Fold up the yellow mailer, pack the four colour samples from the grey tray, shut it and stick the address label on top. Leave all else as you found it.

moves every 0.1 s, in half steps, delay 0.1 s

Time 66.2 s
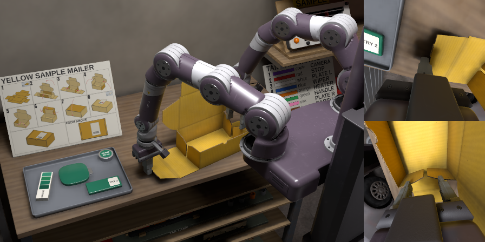C537 R562781624501600499442501581069e591665602 L479796567500600501582499557000e500673553

L528464519
L533464523
L538462526
L541458528
L543454529
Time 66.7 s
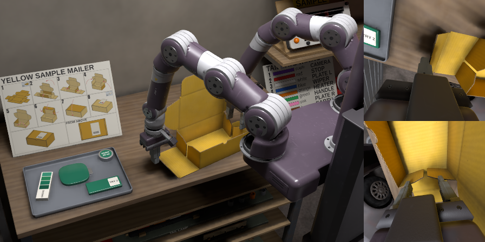C537 R562781624501600499442501581069e591665602 L486786572500600501582500557000e505664556

L548452533
L551452535
L555456537
L556460538
L559462541
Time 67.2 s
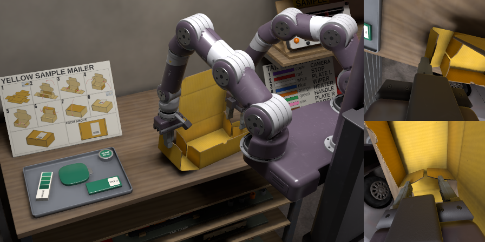C537 R562781624501600499442501581069e591665602 L498774580500600501582500557000e516652561

L557466541500500500510
L555478540500500500508
L552494538501500498521
L545514533
L535528526500500500540
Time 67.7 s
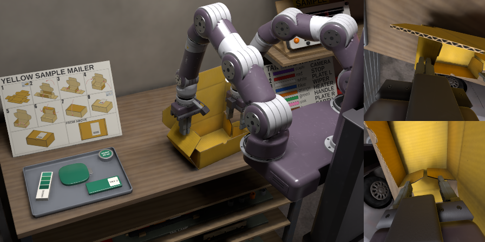C537 R562781624500600499442501581069e591665602 L512768590500600500582500557014e528647566

L523534516500500500530
L513530509500500500530
L507520505
hold
hold
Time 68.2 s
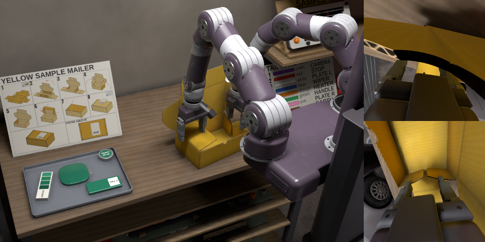C537 R562781624500600499442501581069e591665602 L518775594500600500582500557084e530653571

hold
hold
L504512501497500498500
L510526500492500494503
L517538497487502491500
L521542490483502489495
